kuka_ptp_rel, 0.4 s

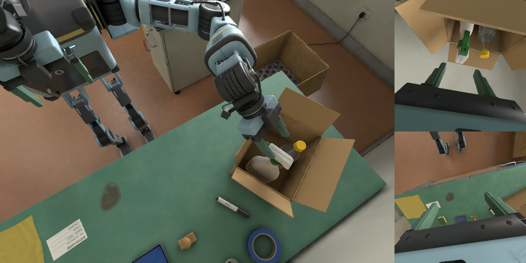R joints 137 3 -65 88 -66 114 -85, 364 32 428, 0 0 -100, 0 100 0, 110. L joints 111 51 -70 82 47 -74 51, 710 430 306, 72 27 -64, -36 93 -1, 66. Torso joints 423. Camera 750 163 821, -32 18 -93, 51 86 -1

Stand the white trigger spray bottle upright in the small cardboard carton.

L: PTP_REL {A1 2.25, A2 5.94, A3 3.42, A4 15.37, A5 2.90, A6 -10.92, A7 4.30}
